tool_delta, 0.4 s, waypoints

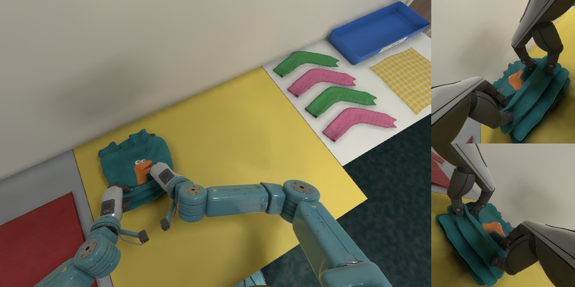R -169 664 156, -18 97 19, -66 -26 71, 13, tips 16 31 124, 20 58 126, 4 59 125. L -280 664 93, -8 96 25, 28 26 -92, 10, tips 16 -35 125, 22 -59 126, 4 -61 125. Base. Camera 722, 0 92 38, 100 0 0

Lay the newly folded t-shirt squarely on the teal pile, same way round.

R497503499498500500535t500484500i501519499m500517500 L499497499501500500536t499519499i500483499m500485500 B500499500
